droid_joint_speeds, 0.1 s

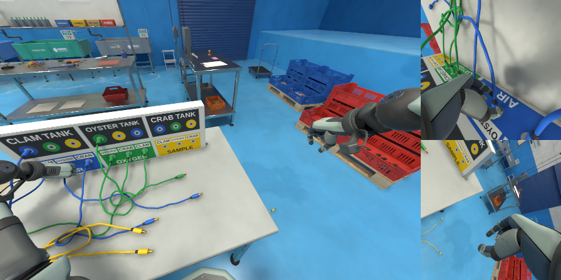R joints 152 54 64 108 75 -15 -64, 475 -270 1078, 8 -19 -98, 91 42 -1, 11, tips 13 22 104, 13 56 105, 5 36 62, -8 34 55. L joints 138 45 -61 74 -61 -16 -119, 420 653 875, 53 55 -65, -37 83 41, 14, tips 10 -20 104, 13 -56 106, 6 -36 62, -8 -34 55. Torso joints 628. Base. Head 7 41. Camera 136 11 1369, 74 9 -66, 12 -99 0

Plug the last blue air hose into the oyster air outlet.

[0.00, 0.00, 0.00, 0.00, 0.00, 0.00, 0.00, 0.86, 0.000, 0.000, 0.000, 0.000, 0.000, 0.000, 0.000, 0.000, 0.000, 0.000, 0.000, 0.000, 0.01, 0.01, -0.01, -0.01, 0.00, -0.01, 0.00, 0.83, 0.000, 0.000, 0.000, 0.000, 0.000, 0.000, 0.000, 0.000, 0.000, 0.000, 0.000, 0.000, 0.000, 0.000, 0.000, 0.00, 0.00, 0.00]
